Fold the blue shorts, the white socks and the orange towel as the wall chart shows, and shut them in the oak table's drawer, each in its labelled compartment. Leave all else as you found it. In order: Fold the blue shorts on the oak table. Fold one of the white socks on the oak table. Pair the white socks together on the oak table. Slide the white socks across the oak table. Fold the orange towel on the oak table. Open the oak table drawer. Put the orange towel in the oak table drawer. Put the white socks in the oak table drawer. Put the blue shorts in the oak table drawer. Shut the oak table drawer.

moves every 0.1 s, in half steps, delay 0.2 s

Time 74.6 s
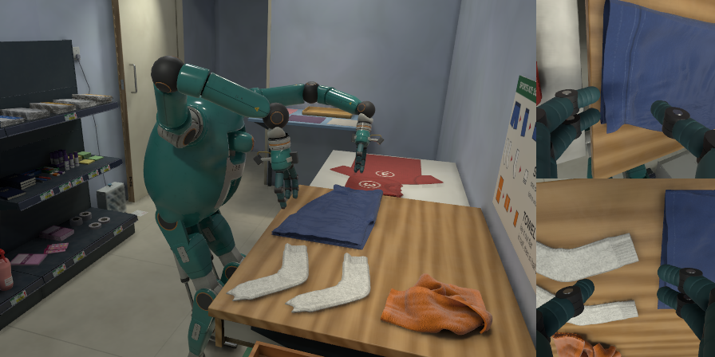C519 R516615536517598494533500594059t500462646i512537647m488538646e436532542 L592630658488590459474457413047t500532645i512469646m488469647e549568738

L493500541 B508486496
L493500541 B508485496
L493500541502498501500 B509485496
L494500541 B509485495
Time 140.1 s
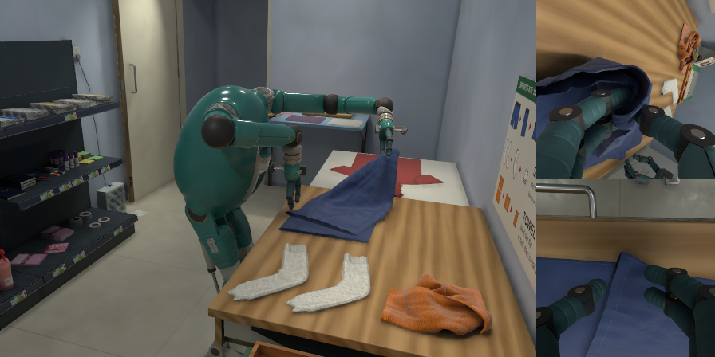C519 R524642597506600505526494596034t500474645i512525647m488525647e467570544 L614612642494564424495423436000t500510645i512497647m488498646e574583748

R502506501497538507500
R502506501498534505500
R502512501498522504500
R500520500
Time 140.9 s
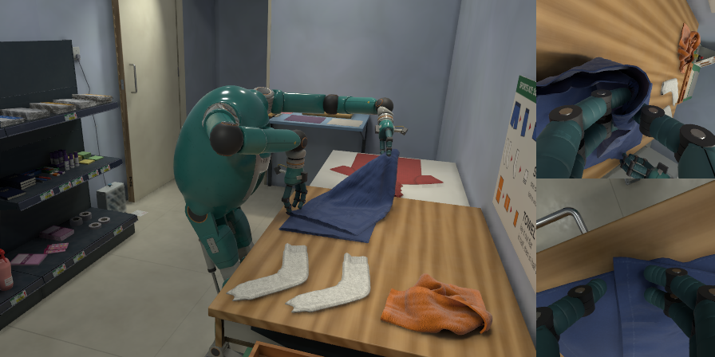C519 R525647597501600502558498582034t500474645i512525647m488525647e472575544 L614612642494564424495423436000t500510645i512497647m488498646e574583748

R500514500e504502502
Re502494501
hold
hold
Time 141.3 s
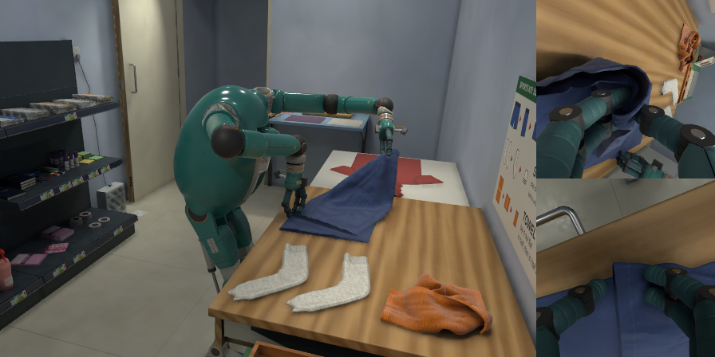C519 R525651597501600502557498582034t500474645i512525647m488525646e473577544 L614612642494564423495423436000t500510645i512497647m488498646e574583748

hold
R500500500
hold
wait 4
R501502503t500502500i500497500m500498500
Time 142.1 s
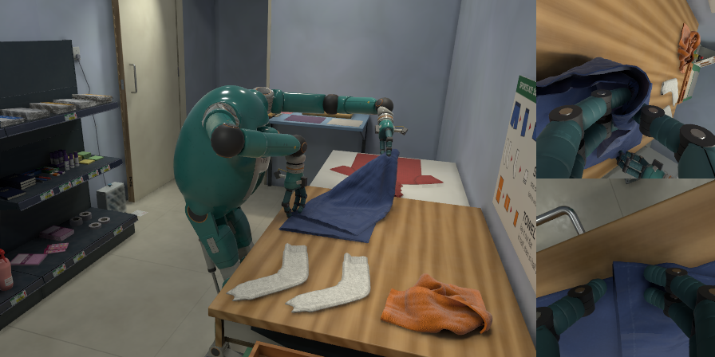C519 R525651597501600502557498582034t500474645i512525646m488525646e473576544 L614612642494564424495423436000t500510645i512497647m488498646e574583748

R505504504t500504500i500495500m500496500
R505502504m500496500
R504502506t500504500i500495500m500496500
R504502506t500504500i500495500m500496500
R505502504t500504500i500495500
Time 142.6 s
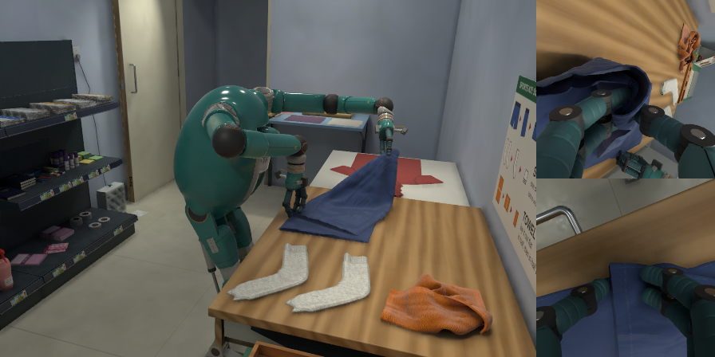C519 R526651598501600502557498582027t500477645i512521646m488521646e474577544 L614612642494564423495423436000t500510645i512497647m488498646e574583748

R505500504t500504500i500495500m500497501
R504500506t500504500i500495500m500497501
R504502506t500504500i500495500m500497501
R505502504t500504500i500495500m500496500
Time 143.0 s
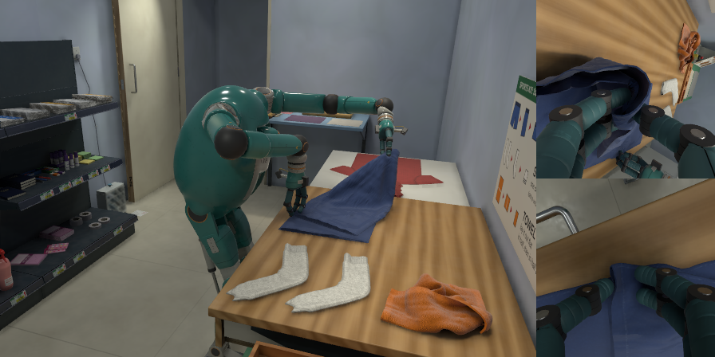C519 R526651599501600502557498582018t500481645i512516647m488517646e476578545 L614612642494564424495423436000t500510645i512497647m488498646e574583748

R503502503t500504500i500495500m500496500
Rt500504500i500495500m500496501
Rt500504500i500495500
R500502500t500505500i500494500m500496500
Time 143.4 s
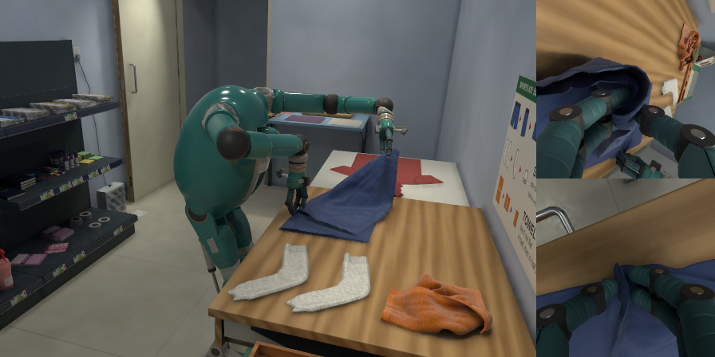C519 R527651600501600502557498582008t500485645i512510647m488511646e477579545 L614612642494564424495423436000t500510645i512497647m488498646e574583748

R500500500t500505500i500494500m500495500
Rt500505500i500494500m500494500
Rt500506499i500495499
Rt500504499m500493499
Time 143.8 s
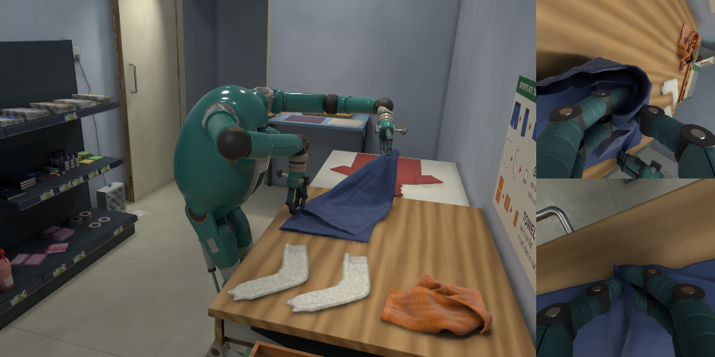C519 R527651600501600502557498582002t500488646i512506647m488509647e477579545 L614612642494564423495423436000t500510645i512497647m488498646e574583748

Rt500507497i500494497m500494497
Rt500516492i500486493m500487493
Rt500525486i500480489m500481490
Rt500527484i500478487m500480489
Rt500526485i500478488
hold
R501498498i500479488
R505480489498498499500 L498500505
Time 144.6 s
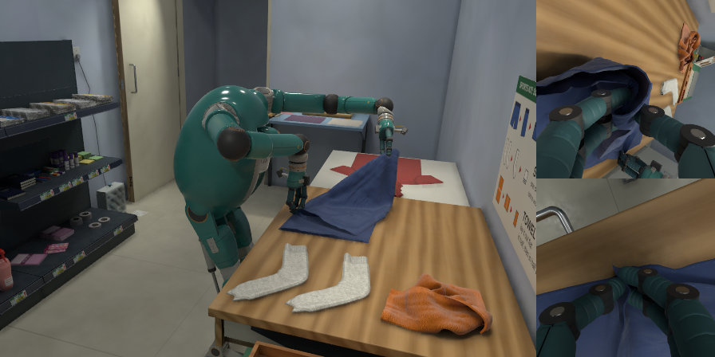C519 R527651600501600502557498582000t500491646i512502647m488505647e477579545 L614612642494564423495423436000t500510645i512497647m488498646e574583748

R509462480495496496500 L496500509
R511452476494494493500 L496500514
R512450474494494493500 L496500514
R512452474494494495500 L495500511
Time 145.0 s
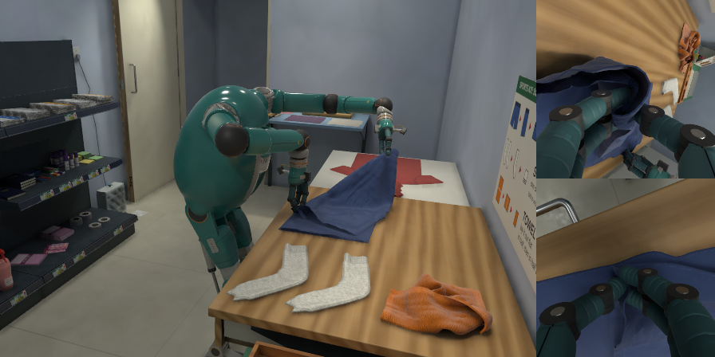C519 R528647598502600500556499583000t500492645i512502647m488505647e476576545 L614612643494564424495423436000t500510645i512497647m488498646e574583749

R512452473494494495500 L495500511
R511458470494492493500 L493502515
R513462466494492489500 L493502516
R514464465494492489500 L491504516
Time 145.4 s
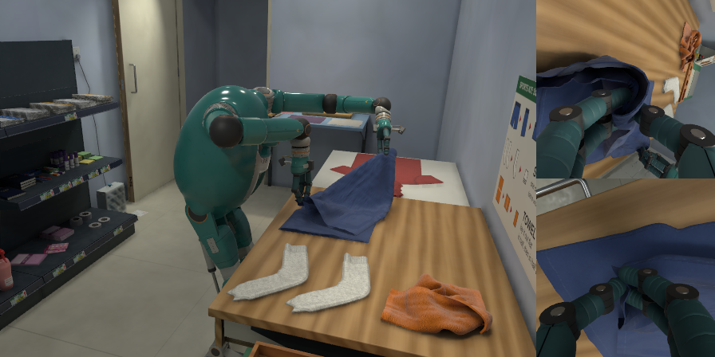C519 R531635592508600495552500586000t500492645i512502647m488505647e472570545 L613612646494564424495423436000t500510645i512497647m488498646e574583752

R515464463494490489500 L491504516
R515464463495490487500 L491506516
R512464464493490486500 L491506516e496494518
R512464464492490488500 L492504518
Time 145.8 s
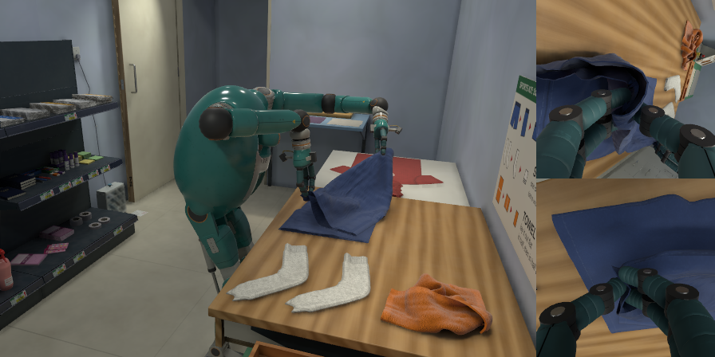C519 R535627584517598492545499589000t500492645i512502647m488505647e465565545 L611613649494564423495423436000t500510645i512497647m488498646e573583756

R513464462494490489500 L490504517
R515464463495490487500 L491506516
R515464463495490487500 L491506516
R512464464495490487500 L492506518
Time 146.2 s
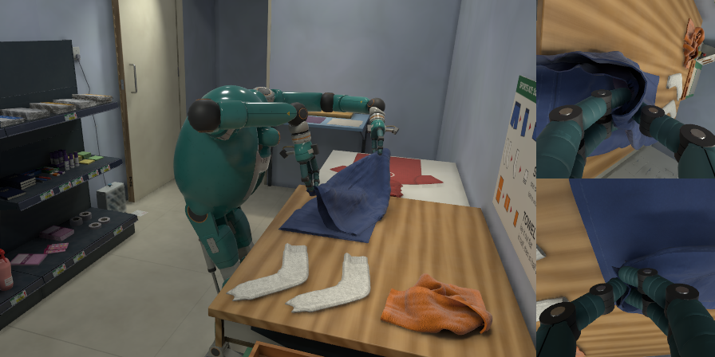C519 R538619576527596490538499592000t500492645i512502647m488505647e458560546 L609614653494564423495423436000t500510645i512497647m488498646e572583761

R513464462495490487500 L492506518
R513464462494490489500 L491504516
R513466466494492489500 L492504514
R507478479 L496502509
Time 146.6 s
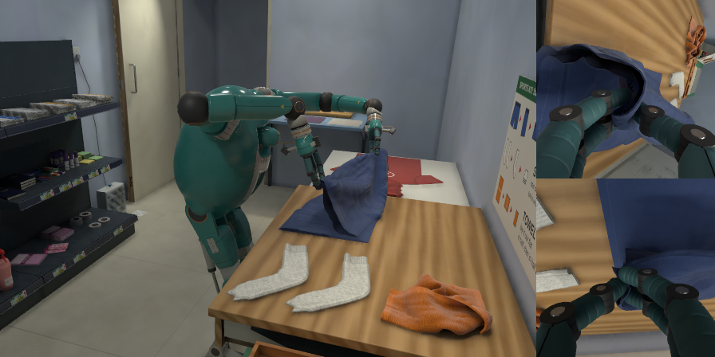C519 R541611568536592489531499595000t500492645i512502647m488505647e450555548 L607615656494564423495423436000t500510645i512497647m488498646e570583765

R503492493
R501500498498500499500 L501500503
L502500501502500501500
R498500499500500500500
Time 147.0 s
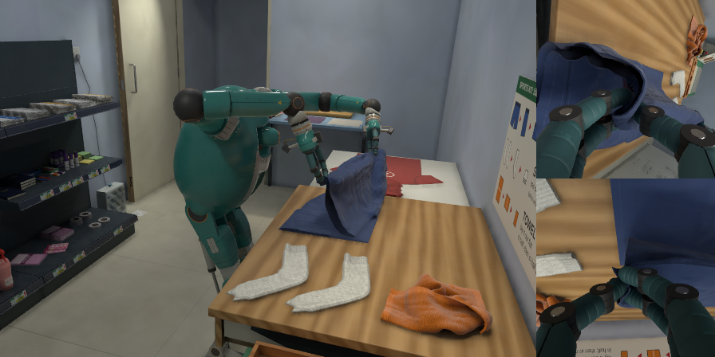C519 R542608564540591488528500596000t500492645i512502647m488505647e447554549 L606615658494564423495423436000t500510645i512497647m488498646e569583767

hold
hold
L499500502
hold
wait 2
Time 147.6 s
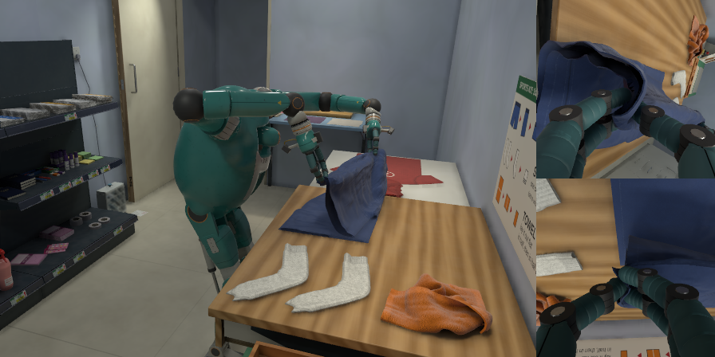C519 R542608564541591488528500596000t500492645i512502647m488505647e447554549 L606616658494565424495424436000t500510645i512497647m488498646e570583766

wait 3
R518486495501500503500 L500500500
R534472489
R541466488500500504500
R541466488500500504500
R541466488502500505500
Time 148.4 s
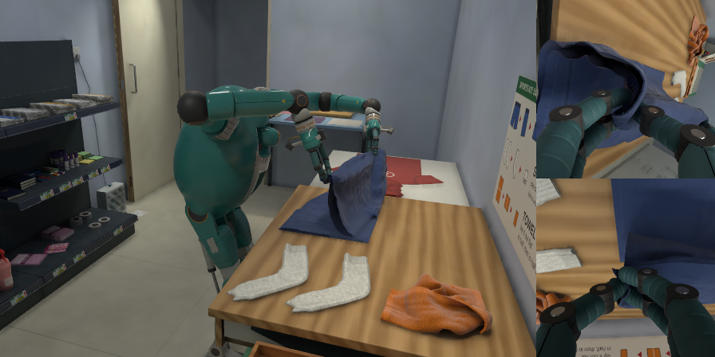C519 R546605563539591488528500596000t500492645i512502647m488505647e451556547 L606616658494565424495424436000t500510645i512497647m488498646e570583766

R540466485
R542466486501500503500
R542466486500500504500e556504501
R541466488500500504500
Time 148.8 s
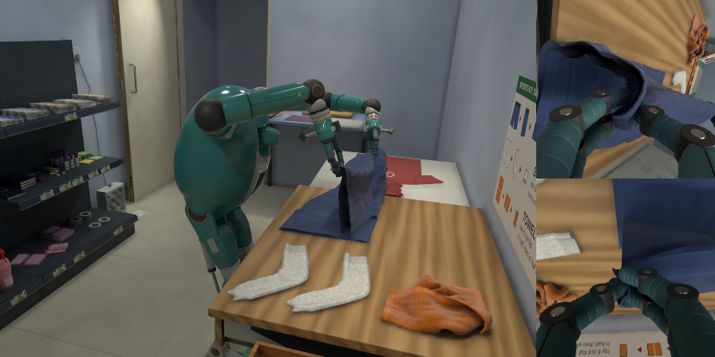C519 R553599561536593489528500596000t500492645i512502647m488505647e463560546 L606616658494565424495424436000t500510645i512497647m488498646e570583766

R541466488500500504500
R547476484500500504500
R555490481500500504500
R559496481501500507500
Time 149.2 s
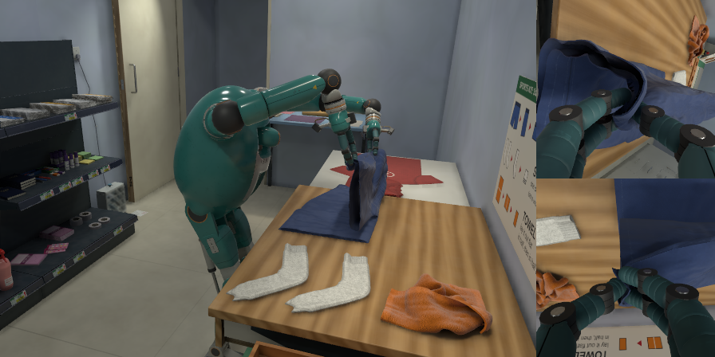C519 R563591557533594490528500596000t500492645i512502647m488505647e475561547 L606616658494565424495424436000t500510645i512497647m488498646e570583767

R560494479501502507500
R560494479501502507500
R554498483502500505500
R525512494500500504500
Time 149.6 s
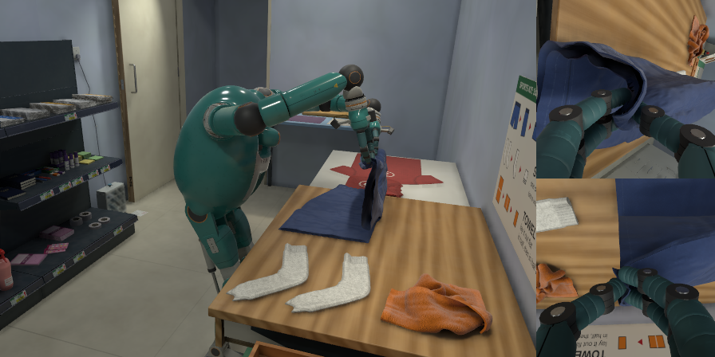C519 R575589553528596492528500596000t500492645i512502647m488505647e491562551 L606616658494565424495424436000t500510645i512497647m488498646e570583766

R493528501500500504500
R475536506
R473536507501500503500
R474536510502500505500
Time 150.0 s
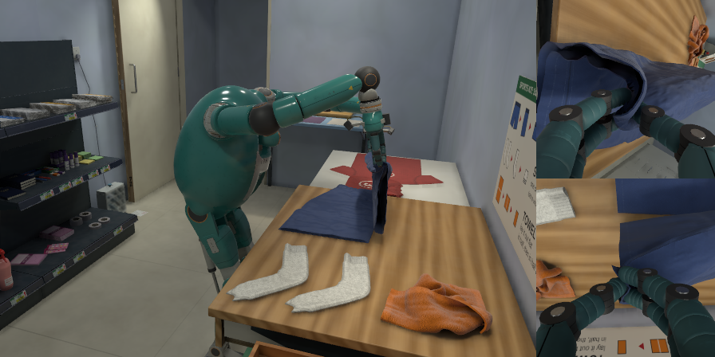C519 R581592552523597493528500596000t500492645i512502647m488505647e498563554 L606616658494565424495424436000t500510645i512497647m488498646e570583766

R478534510
R487522505501500503500
hold
hold
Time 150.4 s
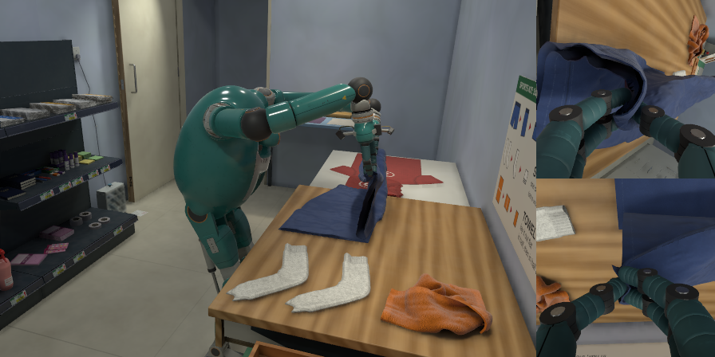C519 R576599554521598494528500596000t500492645i512502647m488505647e493566551 L606616658494565424495424436000t500510645i512497647m488498646e570583767

hold
hold
hold
hold
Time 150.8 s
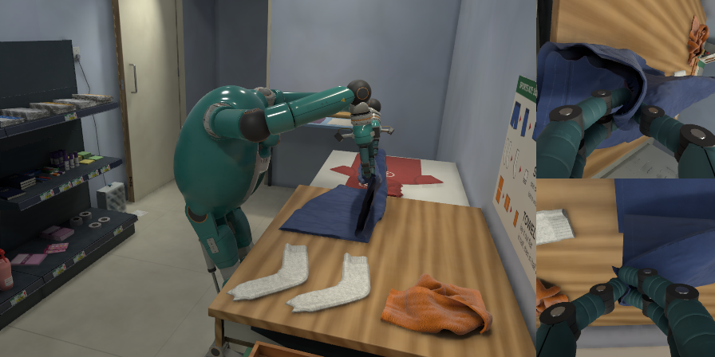C519 R575600554520598494528500596000t500492645i512502647m488505647e492567551 L606616658494565424495424436000t500510645i512497647m488498646e570583767

hold
hold
hold
hold
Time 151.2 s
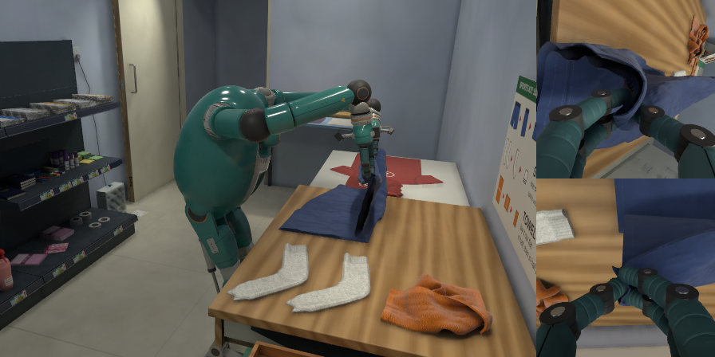C519 R575600554520598494528500596000t500492645i512502647m488505647e493567551 L606616658494565424495424436000t500510645i512497647m488498646e570583767

hold
R481514507504500500500e482498492 L491510505
R464528512508500501500e461502485 L481520509500496500500
R453534512511498500500e451504482 L474524510
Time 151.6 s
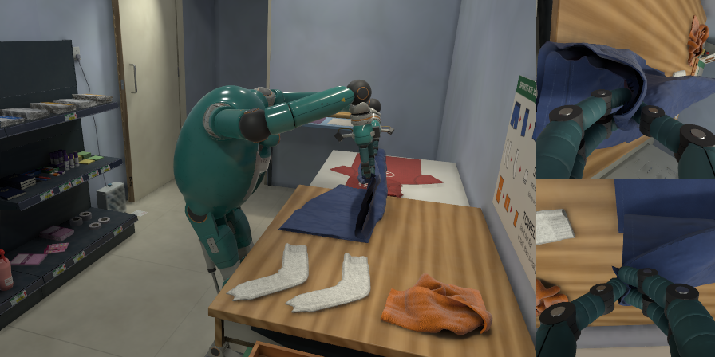C519 R575600554520598494528500596000t500492645i512502647m488505647e493567551 L606616658494565424495424436000t500510645i512497647m488498646e570583767

R456530511511498500500 L474520510498496499500
R457530512511498500500 L475522511500496500500
R457536513511498500500 L477526512500494500500
R457532512511498500500 L478522510
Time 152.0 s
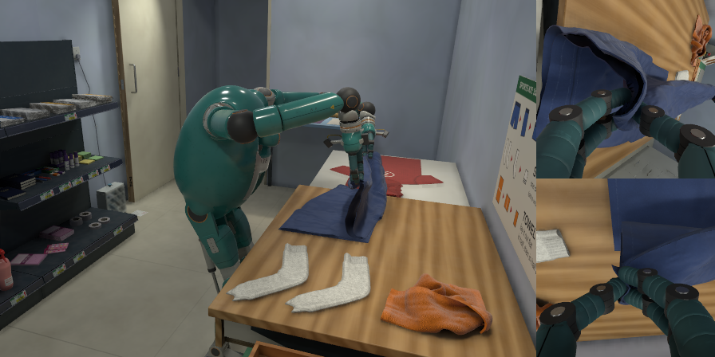C519 R567606556520598500527495596000t500492645i512502647m488505647e483567547 L602619659495564424496424436000t500510645i512497647m488498646e568584771

R457532512511498500500 L475524511500496500500
R457532512509498500500 L474524510500496500500
R457532512509500500500 L475524511500496500500
R457532513511500500500 L478522510499496502500
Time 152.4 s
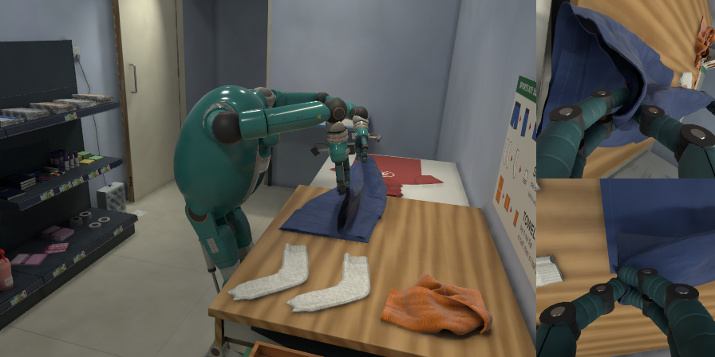C519 R557614559520598508526487596000t500492645i512502647m488505647e473567545 L596625662499564423499423436000t500510645i512497647m488498646e565585775

R457534513510498502500 L476522509499494502500
R457536512512498503500 L478524510500494500500
R458538510514498502500 L478526510500496500500
R458540510514500502500 L478528510502496501500
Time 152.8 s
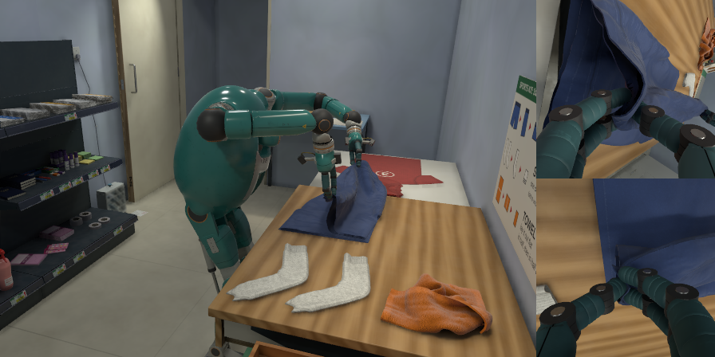C519 R549620562519597514525481595000t500492645i512502647m488505647e463565544 L592629664501564423501423436000t500510645i512497647m488498646e563585779

R458540510514500502500 L478526510500494500500
R457540512514500502500 L478528510500494500500
R460540511514498502500 L476528509500494500500
R460540511514498502500 L477526507500494500500
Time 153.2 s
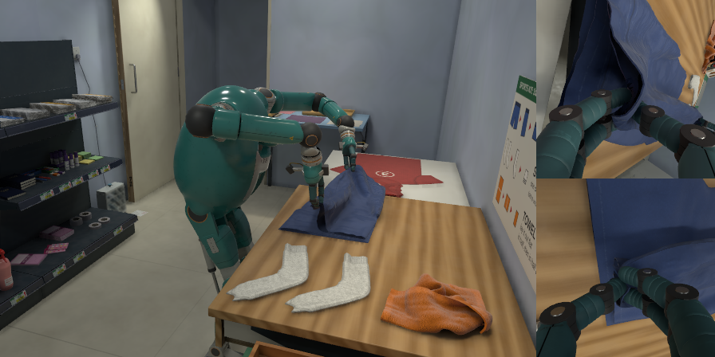C519 R539629564517595525525471593000t500492645i512502647m488505647e455563545 L587636666504564423504423436000t500510645i512497647m488498646e562586782

R460540511514500504500 L479526508500494500500
R459540512512500503500 L481526509
R457542512513500501500 L478526510500496500500
R458542510514500502500 L478528510500494500500
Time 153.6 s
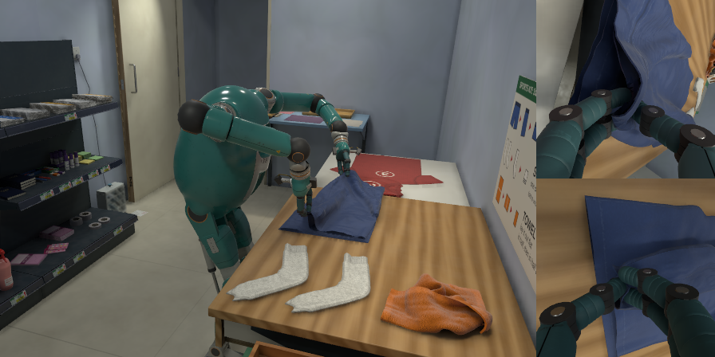C519 R530638567515592535525462589000t500492645i512502647m488505647e450561546 L582642668508564424507423436000t500510645i512497647m488498646e560588784

R461538509514498504500 L481526509500494500500e494514508
R476522505 L487516505
R492508503
hold
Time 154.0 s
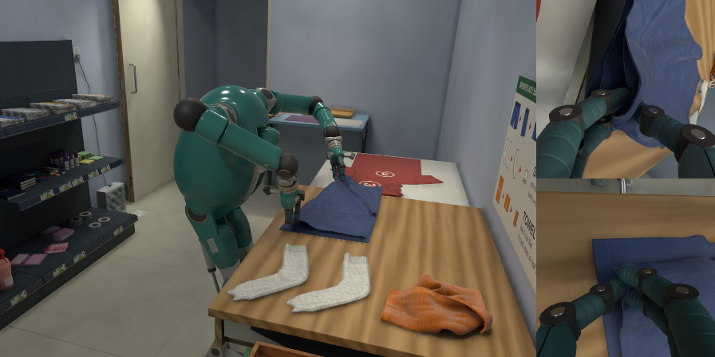C519 R521647570513589544525454585000t500492645i512502647m488505647e448560547 L577647669510564424509423437000t500510645i512497647m488498646e558591786

hold
hold
hold
hold
R494498499 L502500496
